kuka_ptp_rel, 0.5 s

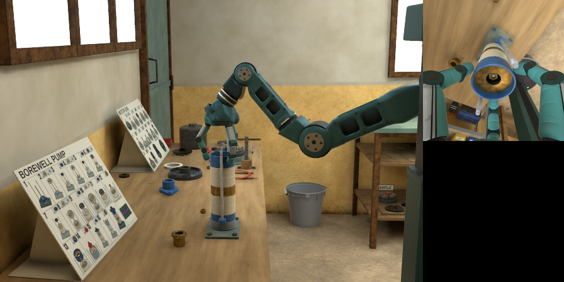R joints -71 55 82 13 -99 167, 242 546 225, 0 0 -100, 1 -100 0, 74, tips 0 -45 152, 39 22 152, -40 23 152. Torso joints 597. Base. Camera -1220 456 565, 98 8 -20, 8 -100 -2

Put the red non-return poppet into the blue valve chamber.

PTP_REL {A1 -0.02, A2 0.60, A3 -0.11, A4 0.01, A5 -0.47, A6 0.12}
GRIP(75.5)
